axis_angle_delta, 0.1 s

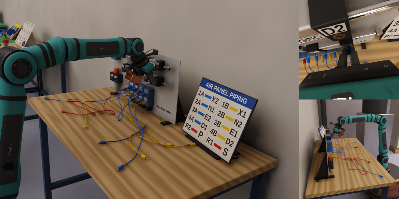R 786 287 214, 55 12 -82, 22 -98 0, 13. Base. Camera 192 -1059 617, 38 87 -32, 92 -38 5

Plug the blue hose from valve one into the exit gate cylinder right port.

position: -0.1 -0.1 0.0; rotation: -0.13 0.22 -0.97 0.5; gripper: 2.4
base: 0.0 0.0 0.0
